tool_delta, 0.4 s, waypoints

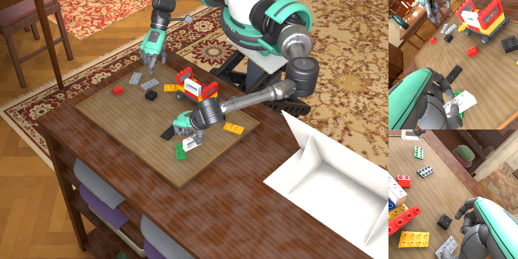R -135 1048 1367, 3 100 0, -42 1 -91, 40, tips 14 9 116, 15 85 117, 6 44 74, -10 40 66, -21 39 60. L -17 1070 1044, -1 100 -1, 59 0 -81, 3, tips 18 -33 107, 18 -59 108, 7 -43 64, -9 -41 58, -21 -40 52. Base. Camera 1969, -1 70 71, 100 1 0

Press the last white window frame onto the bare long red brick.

R409488538498497479499t500501500i500500500m500500500r500500500l501500499 L544452473501500537497t500494497i501507496m500499498r499499499l500499499 B501500500
